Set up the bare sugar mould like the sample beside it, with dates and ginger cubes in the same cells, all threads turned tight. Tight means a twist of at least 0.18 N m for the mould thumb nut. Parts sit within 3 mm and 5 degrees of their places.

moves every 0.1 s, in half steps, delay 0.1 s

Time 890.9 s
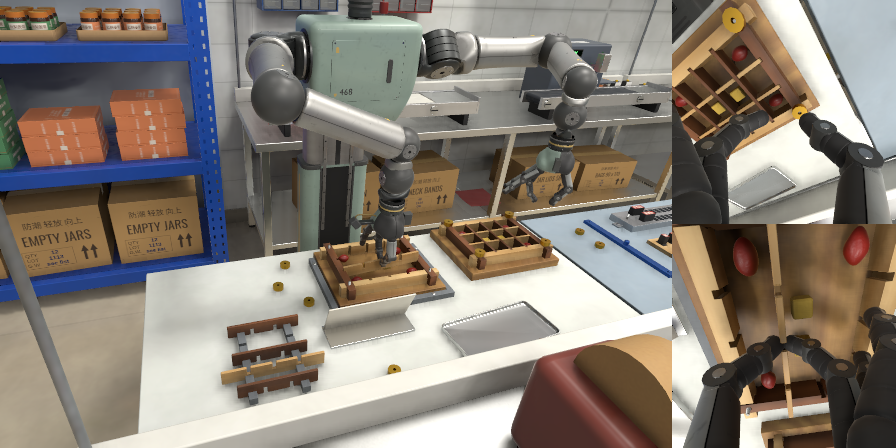C531 R537663480495600508470491595000t500490645i523578645m500507647r477577645e478558458 L651637522503600500592497462028t500524645i523399631m500478647r477397629e661553593

R499490502
hold
hold
hold
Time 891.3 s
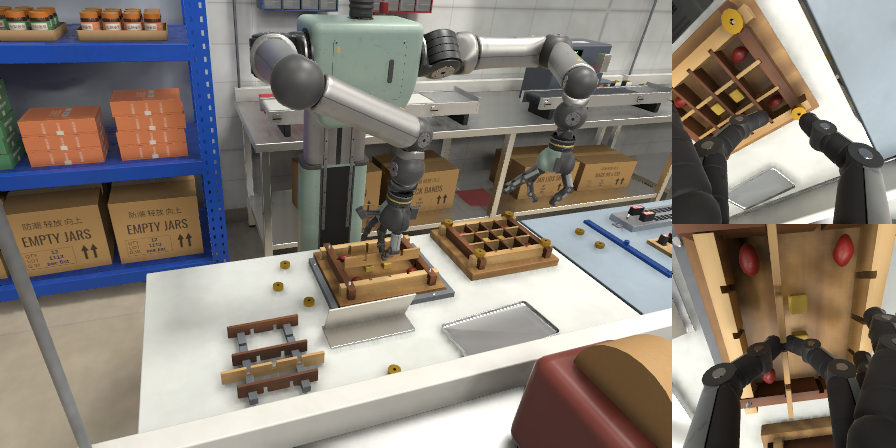C531 R537659481488599505471491595000t500490645i523578645m500507647r477577645e484553460 L652637523503600500592497462028t500524645i523399631m500478647r477397629e661553593

hold
R499498502501500498500
R496498499503500492500
R494500498503500490500
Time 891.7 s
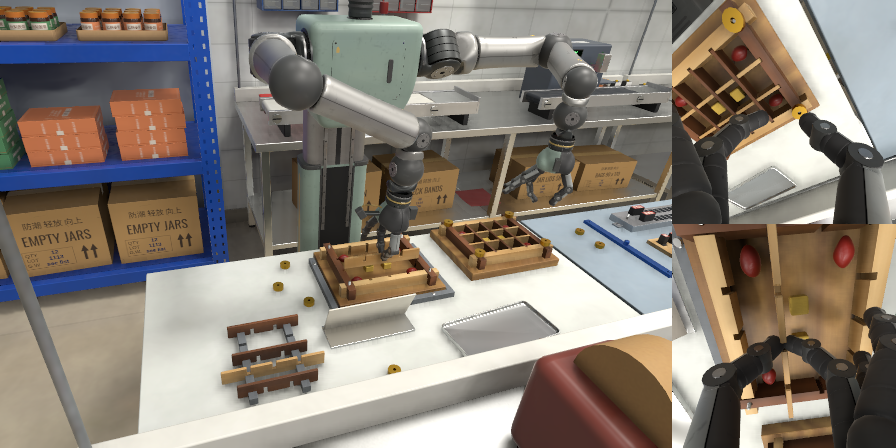C531 R537659481488599506471491595000t500490645i523578645m500507647r477577645e483553460 L652637523503600500592497462028t500524645i523399631m500478647r477397629e661553593

R494502498
R496504502
R498502503
R499502502
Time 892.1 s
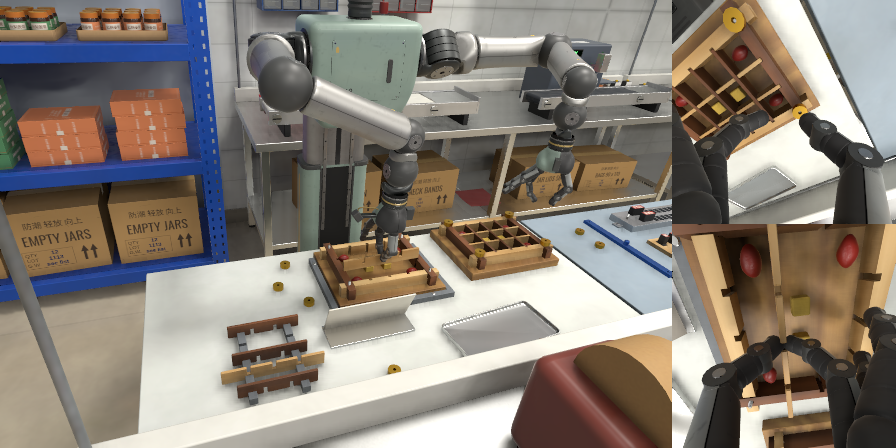C531 R536660480493599507471491595000t500490645i523578645m500507647r477577645e479553459 L651637522503600500592497462028t500524645i523399631m500478647r477397629e661553593

R498502499
R498502499
R497504500
R495504504
